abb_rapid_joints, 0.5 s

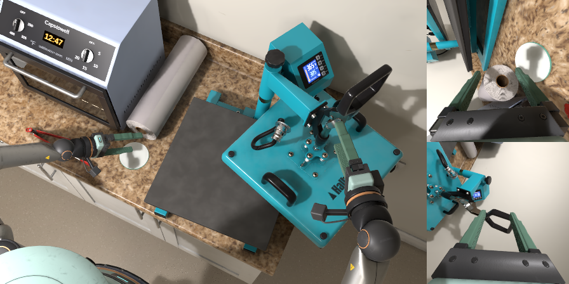R joints 150 53 -112 62 -46 62 -120, 550 -331 626, 81 50 -31, 17 30 94, 55. L joints 91 67 -120 106 -69 1 -121, 529 214 87, 65 -58 -49, -35 34 -87, 80. Torso joints 430. Camera 97 -259 1457, 37 16 -92, 44 -90 2
T_ROB_R: MoveAbsJ [149.9,53.4,-112.3,61.8,-45.7,62.1,-120.0], vmax, fine, tool0;
T_ROB_R: g_MoveTo 55.0;
T_ROB_L: MoveAbsJ [90.6,66.8,-120.5,106.0,-68.9,0.9,-121.2], vmax, fine, tool0;
T_ROB_L: g_MoveTo 80.0;
Set_torso [430.4];

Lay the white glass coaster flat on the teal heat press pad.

T_ROB_R: MoveAbsJ [143.7,51.8,-111.0,58.9,-47.5,40.9,-111.4], vmax, fine, tool0;
T_ROB_L: MoveAbsJ [87.6,66.1,-125.2,107.9,-66.9,-6.8,-126.0], vmax, fine, tool0;
